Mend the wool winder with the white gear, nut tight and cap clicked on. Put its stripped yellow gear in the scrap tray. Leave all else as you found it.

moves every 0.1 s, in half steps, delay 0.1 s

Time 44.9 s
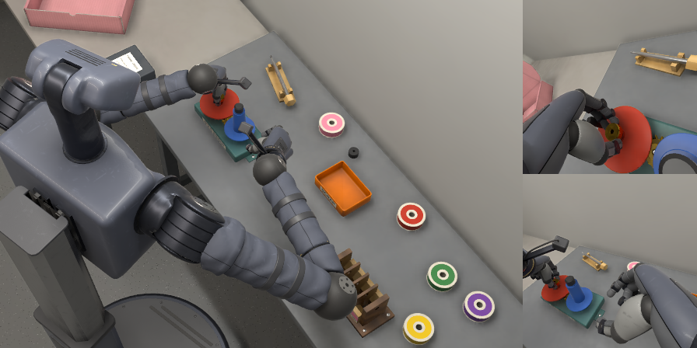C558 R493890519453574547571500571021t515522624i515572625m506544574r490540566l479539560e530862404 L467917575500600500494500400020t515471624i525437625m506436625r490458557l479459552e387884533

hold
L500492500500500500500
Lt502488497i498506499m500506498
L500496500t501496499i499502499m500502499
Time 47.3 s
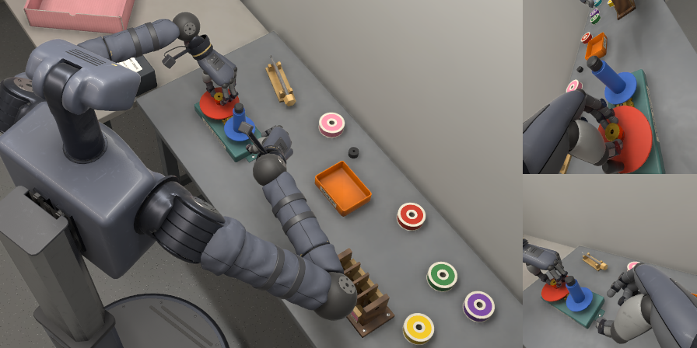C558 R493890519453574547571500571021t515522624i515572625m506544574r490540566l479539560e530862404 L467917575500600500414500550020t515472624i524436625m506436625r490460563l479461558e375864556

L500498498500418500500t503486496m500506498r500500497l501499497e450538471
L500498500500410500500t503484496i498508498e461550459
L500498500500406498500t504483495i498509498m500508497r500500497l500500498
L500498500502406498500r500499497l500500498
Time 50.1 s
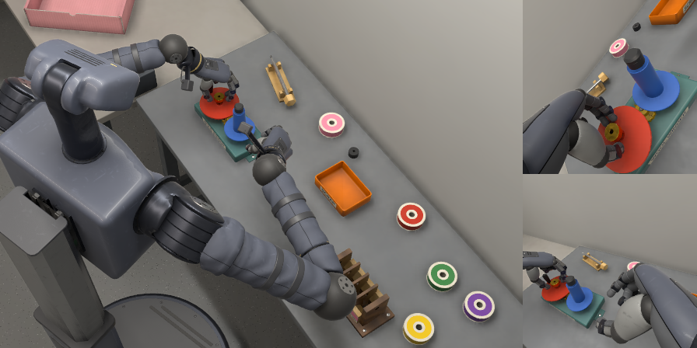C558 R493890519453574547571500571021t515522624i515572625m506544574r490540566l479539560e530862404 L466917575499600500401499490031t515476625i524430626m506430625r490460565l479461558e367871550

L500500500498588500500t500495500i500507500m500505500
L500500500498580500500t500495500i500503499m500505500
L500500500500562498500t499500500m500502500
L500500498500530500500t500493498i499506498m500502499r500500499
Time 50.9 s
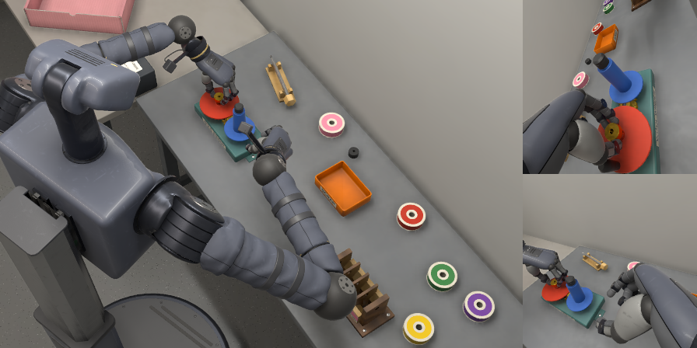C558 R493890519453574547571500571021t515522624i515572625m506544574r490540566l479539560e530862404 L467917575500600500407500538020t514471624i525436626m506436625r490460564l479461557e376865555

L500500500500410500500t503486497i498509498m500506498r500500497
L500498500500408500500t504485496m500507498r500500497l500500498
L500500500500406500500t504482495i498511497m500508497r500500497l500500498
L500500500500402500500l500500498e517550452
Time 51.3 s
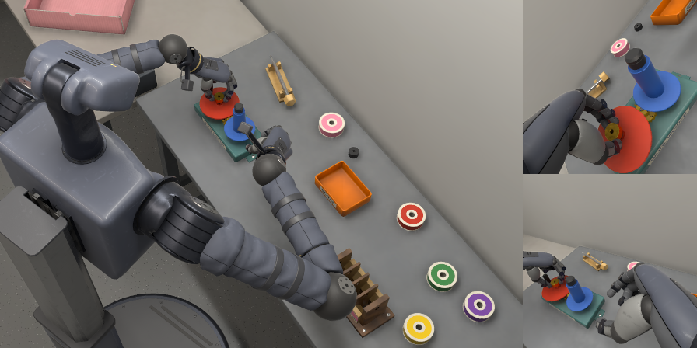C558 R493890519453574547571500571021t515522624i515572625m506544574r490540566l479539560e530862404 L467917575500600500407500463020t515471625i525437626m506436625r491460559l479461554e366874547

L500500500500396500500r499499498l500499498
L500498500500392502500
L502496500500394502500
L502494500502404502500t504482494r500499499l500499499
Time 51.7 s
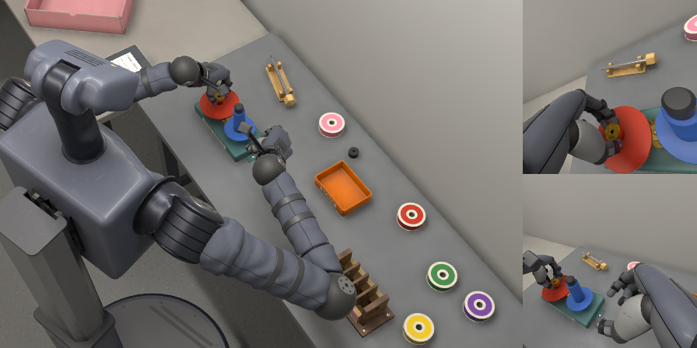C558 R493890519453575547571500571021t515522624i515572625m506544574r490540566l479539560e530862404 L466917575501600499452500412020t515471625i525437626m507436625r490459558l479460552e374883538

L500492500502420502500
L500492500500450502500
L502492500500480502500r500499499
hold
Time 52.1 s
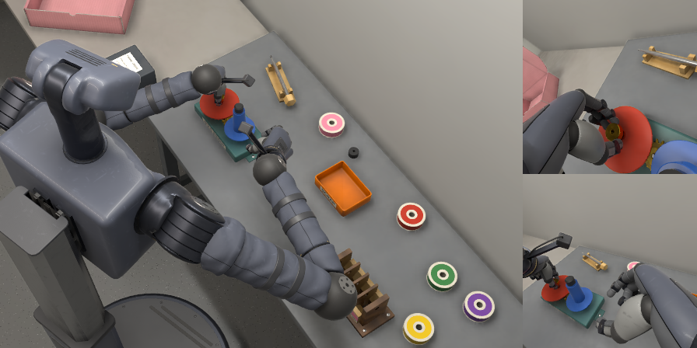C558 R493890519453574547571500571021t515522624i515572625m506544574r490540566l479539560e530862404 L466917575500600500499500400020t515472625i525437626m507436625r490458557l478459551e389886530

hold
L500494500t503484495i498509497m499505498r500499499
L500498500t501493498i499504499m500502499
L500498500500502500500t500501500i500499500m500499500r500501500
L500500500500506500500t500501500i500498500m501498500e490496508
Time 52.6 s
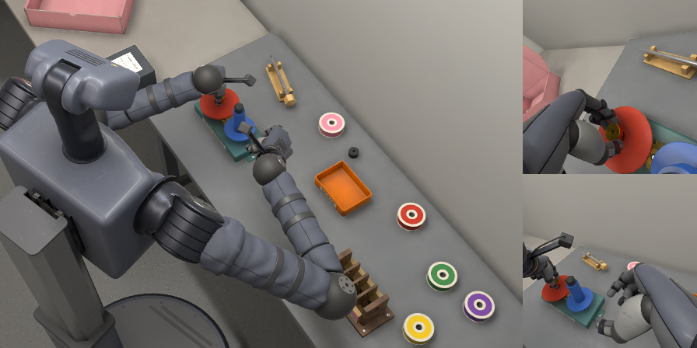C558 R493890519453574547571500571021t515522624i515572625m506544574r490540566l479539560e530862404 L467917575500600500500500400020t515473625i525437626m506437625r490457556l478459551e390886530

L500500500500532500500t500502500i500497500m500497500e468494517
L500502500500560500500t500503500i500496500m500496500
L498504498498584500500t500506500i500492500m500494500r500501502l500500502
L496504498498600500500t500504499i499494499r500501506l500501503
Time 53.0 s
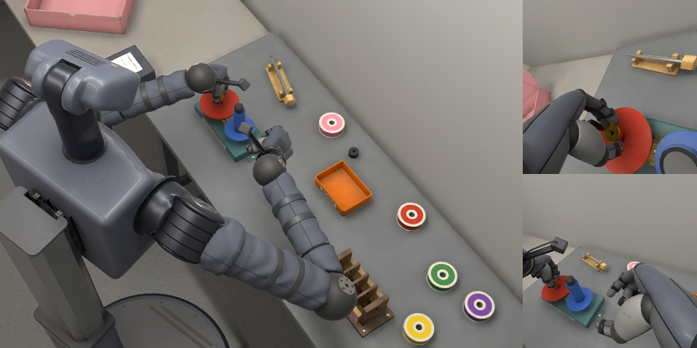C558 R493890519453574547571500571021t515522624i515572625m506544574r490540566l479539560e530862404 L467917575500600501476501403027t515476625i525434626m506433625r490459556l478459551e383885533

L496502500500606500500t500501499i499497499r500500505l501503504e425458557
L498500500500606500500t500499500r500500503l501502505
L500500500498600500500r500500502l500500503
L500500500498596498500t500498500i500501500m500501500r500500504l500500504
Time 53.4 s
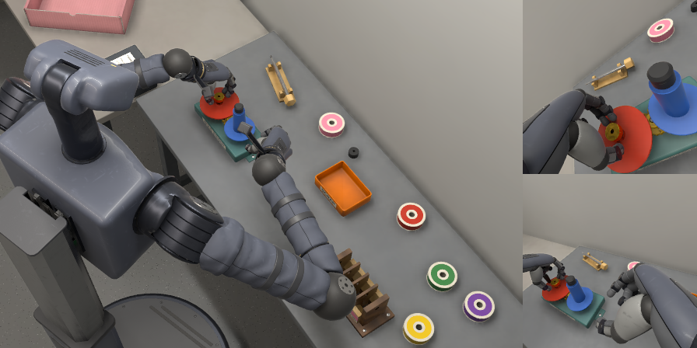C558 R492890519453575547571500571021t515522624i515572625m506544574r490540566l479539560e530862404 L467917575499600501415499447035t515479624i524428625m507429625r490459562l479461556e368877545

L500500500498594498500t500495500i500504500m500505500
L498500500498592500500t500495500i500504500
L500500500498588500500t500496500i500504500m500505500
L500500500498580498500t500496500i500504500m500505500
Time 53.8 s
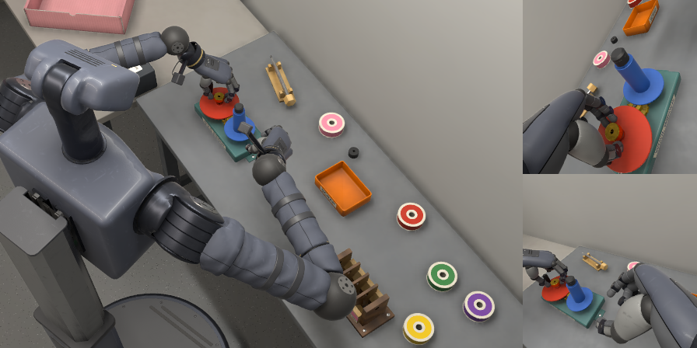C558 R493890519453575547571500571021t515522624i515572625m506544574r490540566l479539560e530862404 L466917575499600501401499516027t515475624i524431625m507432625r490459565l479461560e370867553

L500500500498560498500t500496500i500504500m500505500
L500500498500530500500t500501500i500504500m500499500
L498500498500494500500t500497499i500501500m500501499
L498500500500458500500t500489497i499503499m500504498r500500499l500499498
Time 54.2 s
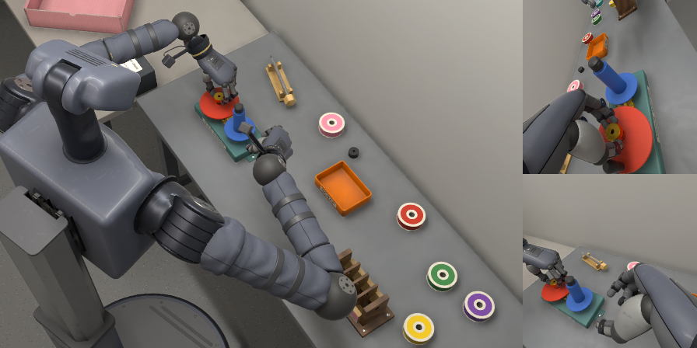C558 R493890519453574547571500571021t515522624i515572625m506544574r490540566l479539560e530862404 L467917575500600500417500556023t515473625i524435625m507436626r490459566l479461560e379864555

L498500500500432500500t501486497i499503499m499506498r500500497l501500497
L500500500500418500500i499504499l501500497e448530475
L500500500500410500500i499505499m499507498r500500497l501500497
L500500500500406500500t502488497r500500497
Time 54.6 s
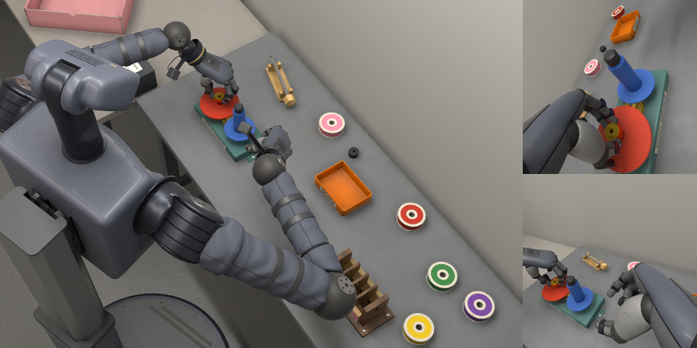C558 R492890519453575547571500571021t515522624i515572625m506544574r490540566l479539560e530862404 L466917575500600500401500515021t514471624i524435625m506435625r490459563l479461557e370868552

L500500500500406500500t502486496i499507498m500509497l500500498
L502500500500402500500t502484495i499508497r500500497l500500498e519550452
L502500500500396500500l500499498
L500498500500394502500i499507498r499499497l500499498
